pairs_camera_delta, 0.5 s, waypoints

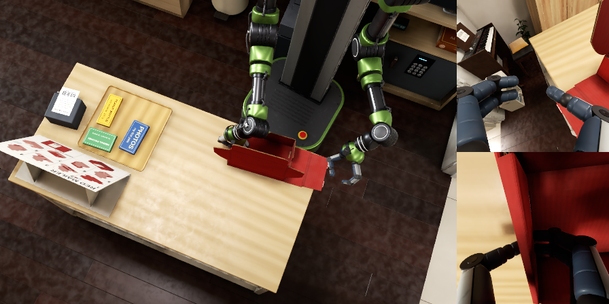R 23 -14 1862, -4 42 91, 95 28 -9, 4, tips 0 -14 126, 12 7 128, -12 7 129. L 402 104 1698, -43 88 19, -68 -46 57, 40, tips 0 29 130, 12 -29 131, -12 -29 132. Base. Camera 2548, 1 -32 -95

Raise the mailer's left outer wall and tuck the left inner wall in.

R: position x=+2 y=+2 z=+5 rotation rx=+0.2 ry=+0.0 rz=-0.1 grip=-4 thumb thumb_x=+0 thumb_y=+9 thumb_z=-6 index index_x=+0 index_y=-7 index_z=-4 middle middle_x=+0 middle_y=-11 middle_z=-6 | L: position x=-37 y=-6 z=+0 rotation rx=-33.0 ry=+37.2 rz=+33.0 grip=+4 thumb thumb_x=+0 thumb_y=+3 thumb_z=+0 index index_x=+0 index_y=-2 index_z=+0 middle middle_x=+0 middle_y=-1 middle_z=-1 | base forward=+0 left=+0 turn_left=-0.1
